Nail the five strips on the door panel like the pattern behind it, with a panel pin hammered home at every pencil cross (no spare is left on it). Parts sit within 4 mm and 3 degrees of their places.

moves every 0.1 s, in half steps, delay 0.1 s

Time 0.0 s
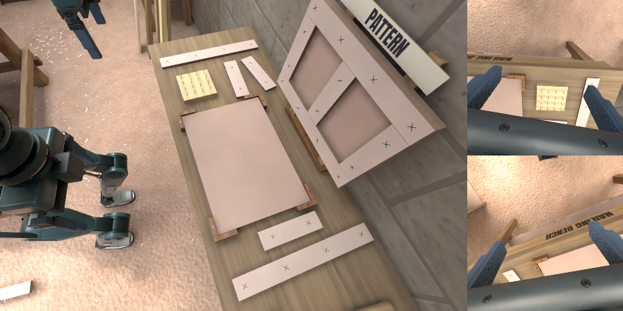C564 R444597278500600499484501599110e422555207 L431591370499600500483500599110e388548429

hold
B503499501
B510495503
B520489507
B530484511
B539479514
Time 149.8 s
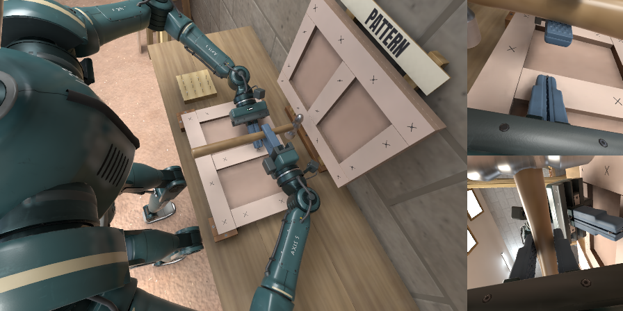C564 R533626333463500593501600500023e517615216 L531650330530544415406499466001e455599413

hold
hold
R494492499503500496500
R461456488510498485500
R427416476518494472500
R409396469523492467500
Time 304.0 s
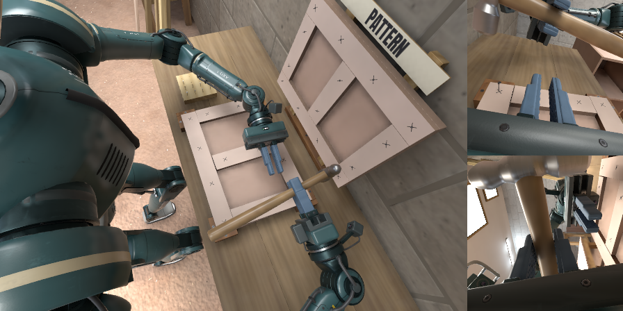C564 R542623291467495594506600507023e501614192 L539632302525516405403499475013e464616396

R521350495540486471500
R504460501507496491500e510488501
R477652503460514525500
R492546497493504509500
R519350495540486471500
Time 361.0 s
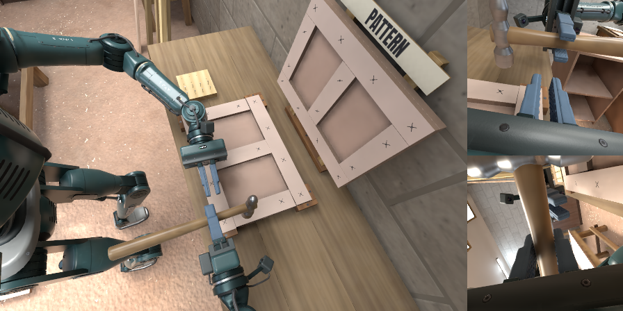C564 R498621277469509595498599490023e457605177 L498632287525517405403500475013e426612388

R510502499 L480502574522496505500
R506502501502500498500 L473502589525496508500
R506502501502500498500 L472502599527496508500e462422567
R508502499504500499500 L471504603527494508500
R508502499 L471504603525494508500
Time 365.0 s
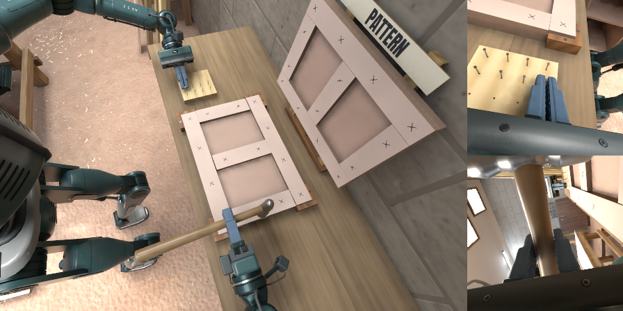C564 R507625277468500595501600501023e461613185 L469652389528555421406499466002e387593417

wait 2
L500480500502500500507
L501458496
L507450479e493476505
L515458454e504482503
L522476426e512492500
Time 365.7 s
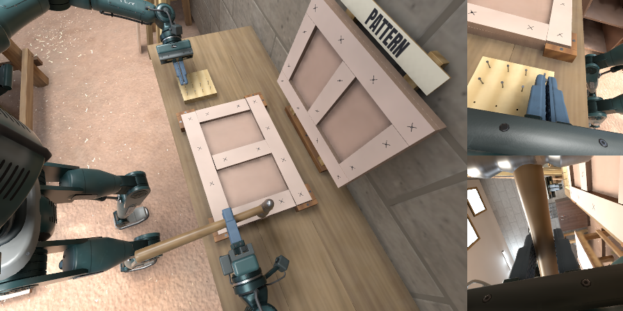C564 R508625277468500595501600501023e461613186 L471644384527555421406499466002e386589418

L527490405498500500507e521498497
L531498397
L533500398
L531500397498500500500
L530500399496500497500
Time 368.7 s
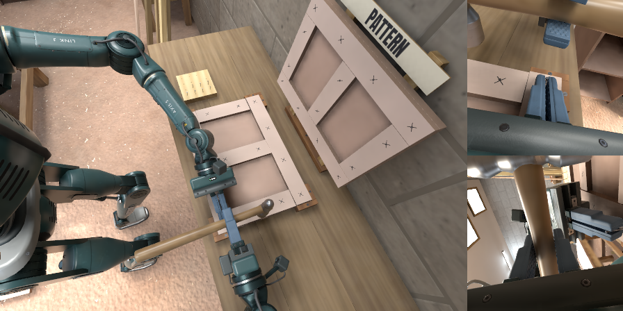C564 R507625277468500595501600501023e461613186 L506650275531544415406501466003e440603374

L498512502
hold
hold
hold
R461452492510494485500 L498506500506502503490
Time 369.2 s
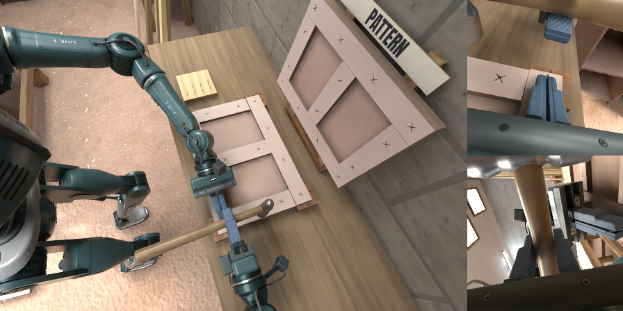C564 R507625277468500595501600501023e461613186 L506651275531544415406500466001e440604373

R422408483522490471500 L498504500509500505500
R404388478525488463500 L498504500508500503500
R408420479518490472500
R432576482479504507500e462458456
R460698484449518533500
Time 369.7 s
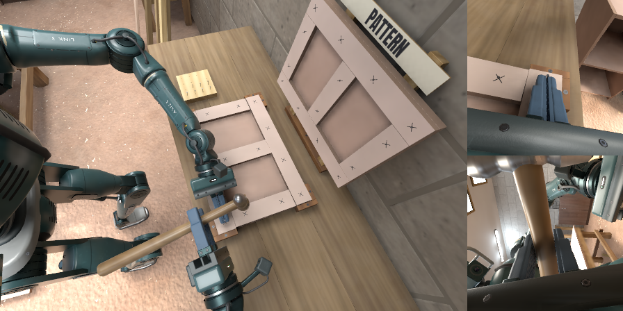C564 R487607273462495592521597514023e451601172 L506651275530547417406500467001e442601373

R493550493491504509500
R515354506539484469500
R504462503508496487500
R485648492462514527500
R495546493492504511500
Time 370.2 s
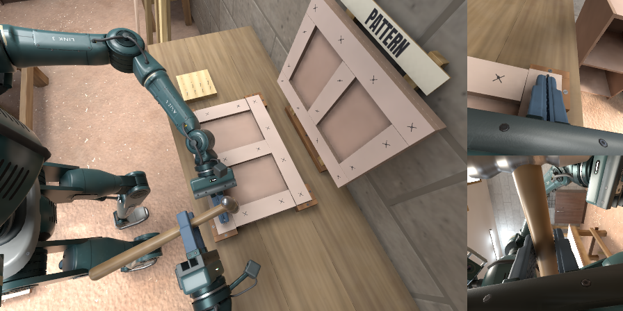C564 R485622272465504594514599501023e450603171 L506651275529547417406500467001e442601373

R516356504538486471500
R504462501508496489500
R485648490464514527500
R497546494493504509500
R513356506538486471500e517490506
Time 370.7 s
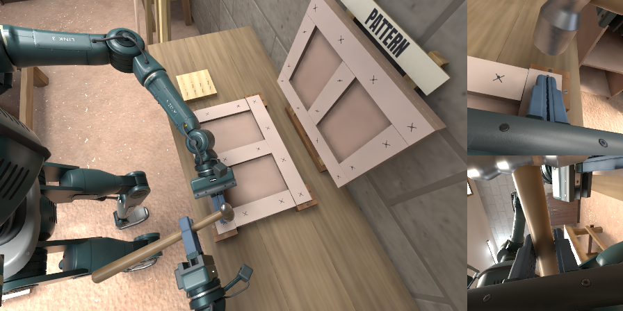C564 R485627270466503594510600500024e449604171 L506650275529547417406500467001e441601373

R504460503508496489500e508486499
R483652492462514527500
R497546494492504511500
R515350506538486471500
R505454505508496487500
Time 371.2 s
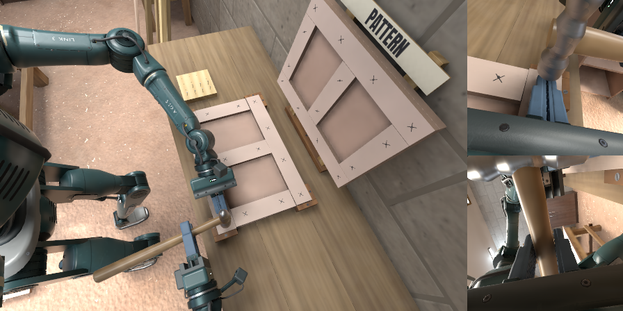C564 R486621271465500594514599505023e451602172 L506650275529547417406500467001e442601373

R485640494464516527500
R488576484479514535500
R512402490516502514500
R567410513516498504500
R620510539504500503500
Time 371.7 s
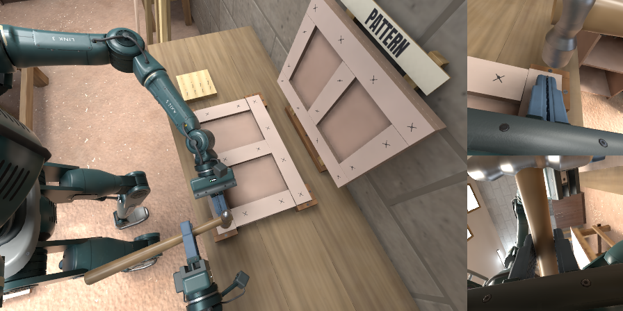C564 R487617270468498595502600503023e451602172 L506650275530547417406500467001e442601373

R629560548497502504500 L500506500502500502500
R574538533496502501500
hold
hold
hold
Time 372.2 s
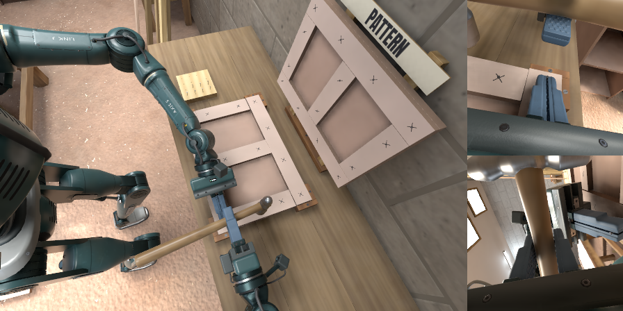C564 R507625277468500595500600500023e461613186 L506650275529548417406500466001e442600373

R462458487512494484500e482478469
R421416475523490469500
R403400470525490465500
R405430473516490474500
R434578483479504507500
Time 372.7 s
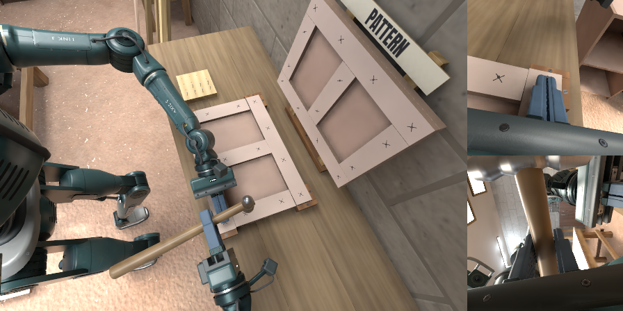C564 R491609272462493592519597515023e452603173 L506650275529548417406500466001e442600373

R463700489450518537500
R490588484475514533500
R518402488517502508500
R569408514 L500504500
R619508541504498501500
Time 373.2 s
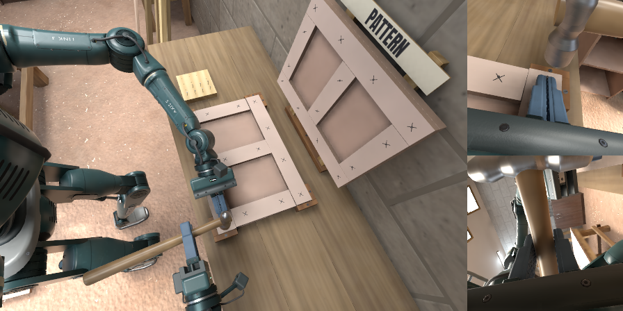C564 R491617270468499595503600502023e451603172 L506651275530548417406500466001e442600373

R628558550497500506500e581578602
R574536533e550534564
hold
R500500500
hold
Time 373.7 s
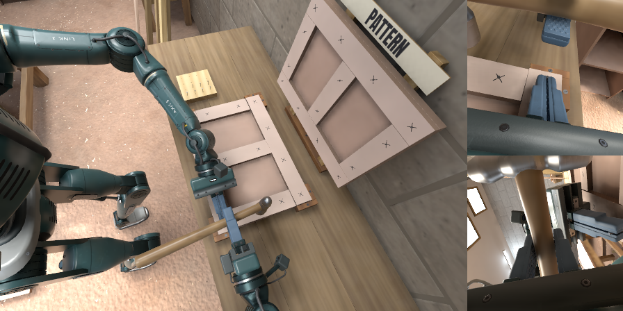C564 R507625277468499595500600501023e462613186 L506651275529548417406500466001e442600373

R500500500500500498500 L500500500500500500500
hold
hold
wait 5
L500500500500500500512
hold
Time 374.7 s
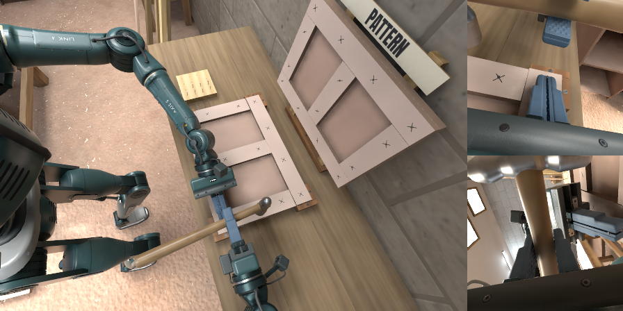C564 R507625277468500595501600501023e461613186 L506651275529548417406500466001e442600373

hold
hold
hold
L494498513
L488494531
R486496498 L477480537494500497500
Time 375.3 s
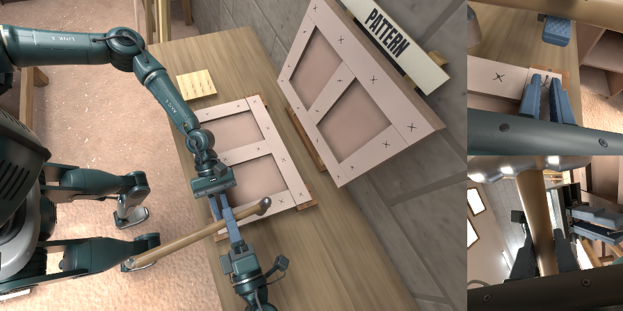C564 R508625277468500595501600501023e461613186 L505650278529548417406500466013e440600376

R469492494 L463464533487500494500
R449488489 L453454522479500493500
R435486489 L449448507475502492500
R429488488 L449450501473502490500
R431486486 L454452500473500490500
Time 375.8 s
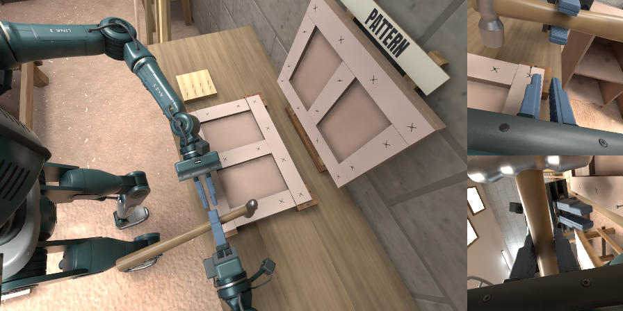C564 R494623274469500595501600500023e453608176 L493638283532529410406500467013e429606389

R445488488 L464464501479500493500
R459492492 L474474500485500494500
R478496495 L486484500490500497500
R492498499 L494494499
hold
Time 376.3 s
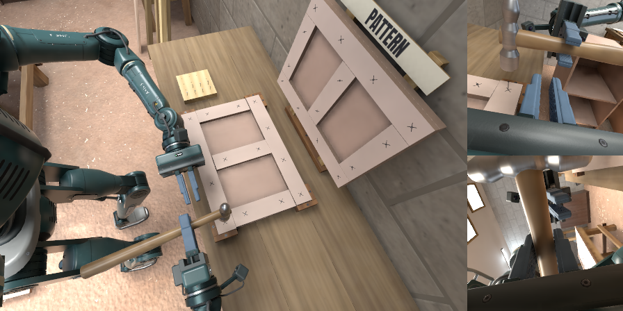C564 R485622273469500595501600501023e449602170 L487632283533517407406500466013e422614392

hold
R515426492529490478500
R526390487547486466500
R505538495505502497500
R479684503459516531500
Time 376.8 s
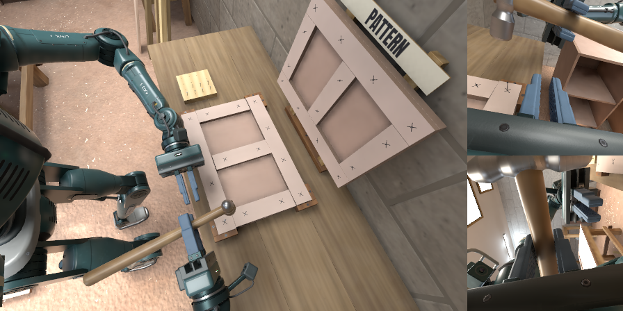C564 R487615271464490593511598515023e450606173 L487632283533516407406500466013e422614391

R492548499491504509500
R519348495539486469500e521488507
R504458501508496489500e508486499
R477650505462514527500
R492544499493504509500
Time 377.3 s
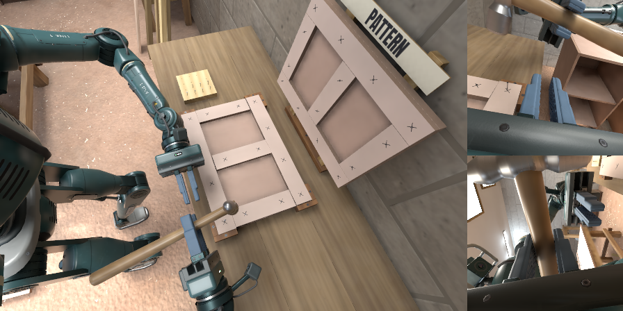C564 R486623272466495594507599508023e449607173 L487632283533516407406500466013e422614391

R519352495538486471500
R504458501508496489500
R477652505462514527500
R492548497492504511500
R519350493540486471500
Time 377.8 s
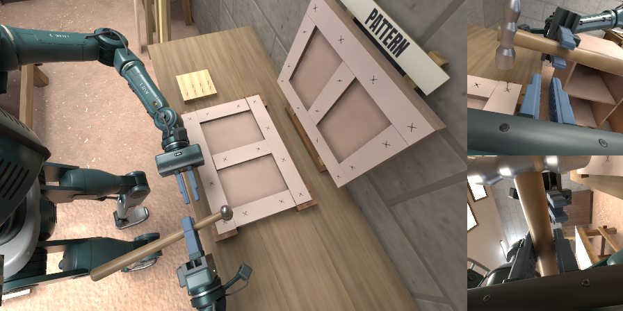C564 R485632272469498595500600503023e449608173 L487632282533517407406500466013e422614391

R506450501510496487500
R479642507462514525500e487502492
R479608503464514527500
R496454499494504503500
R502424500
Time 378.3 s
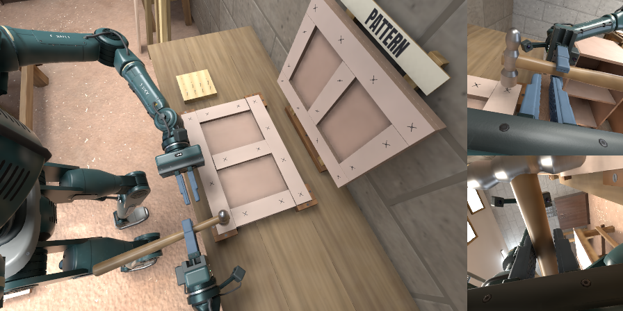C564 R485629272471500596500600500023e449603171 L487632282533517407406500466013e422614391

R500468500503498496500
hold
hold
R509434493527490482500
R514402486543484470500
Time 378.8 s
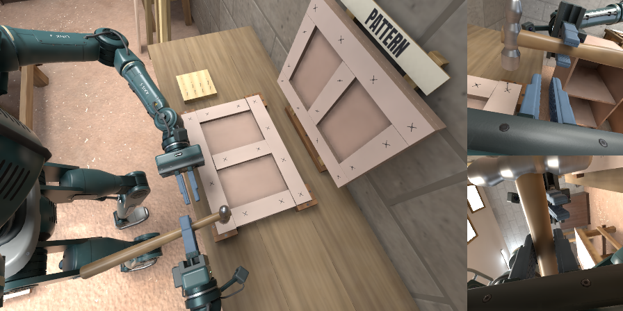C564 R485621272469498595502600503023e449603171 L487632283533517407406500466013e422614391

R504548499500500498500
R488692510457516532500
R494550501490504511500
R510348489538488471500
R502460498507496491500
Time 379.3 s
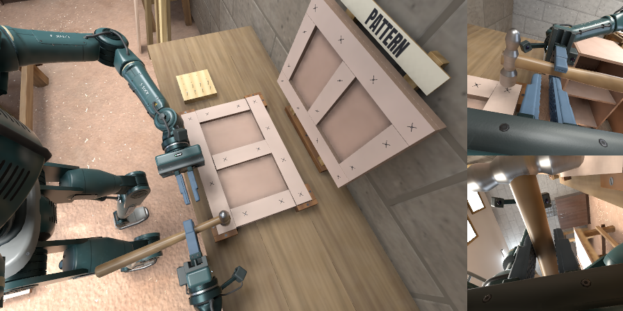C564 R487622271467492594506599510023e450606172 L487632282533517407406500466013e422614391

R484654510460512525500
R494544501491502507500e498502500
R510352489540486471500e514478498
R504460499509496491500
R487652508460514527500
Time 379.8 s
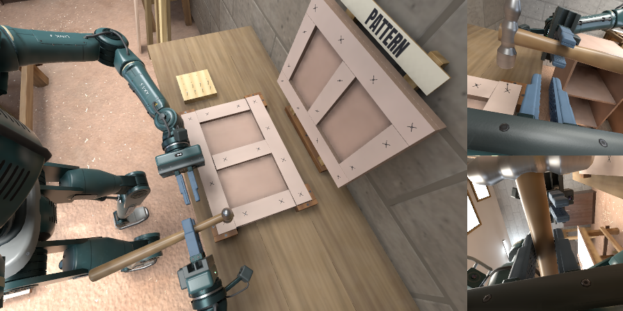C564 R487614271464488592512598518023e450606173 L487632283533516407406500466013e422614391

R494544499491504509500
R510346489540486471500
R502464498507496493500
R486650510462514527500
R494548501493504509500
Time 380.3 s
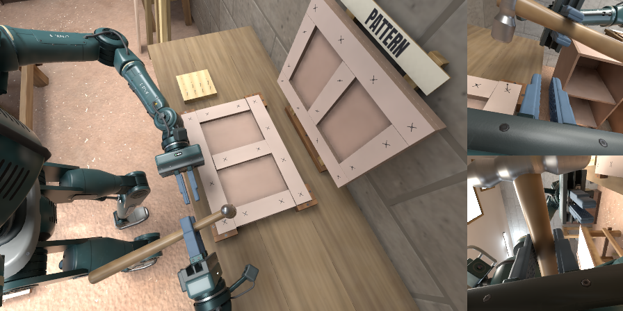C564 R486626271467496594505600506023e449608173 L487632283533516407406500466013e422614391

R512348488540486471500
R502460498507496491500
R486654510460514527500e492514503
R494548499493504509500e498502500
R510352487540486473500
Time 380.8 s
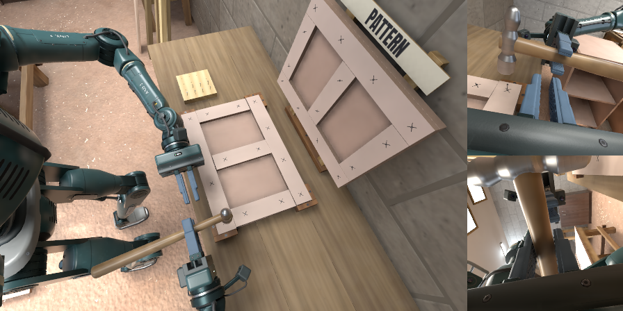C564 R486630271469496595502600505024e449608173 L487632282533517407406500466013e422614391

R504454499509496491500
R488650512458514526500
R489600509
R498434502498502502500
R500408500
